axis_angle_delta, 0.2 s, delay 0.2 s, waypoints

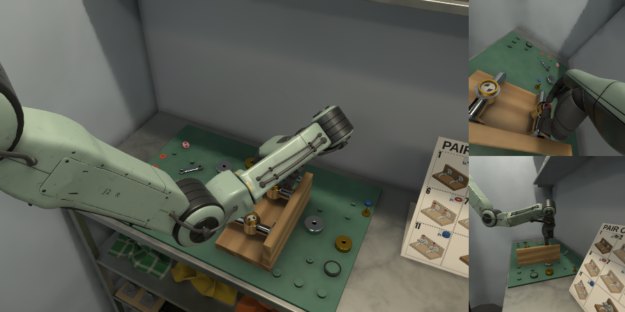R 620 -44 101, 0 0 -100, 5 100 0, 8, tips 23 37 128, 24 74 130, 8 54 76, -14 52 67. Base. Camera 7 -443 841, 56 49 -66, 64 -77 -3

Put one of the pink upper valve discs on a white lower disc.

position: 0.0 0.0 -0.1; gripper: 1.1; thumb: 0.1 -0.2 0.0; index: 0.0 0.2 0.0; middle: 0.0 0.0 0.0; ring: 0.0 0.0 0.0
base: 0.0 0.0 0.0
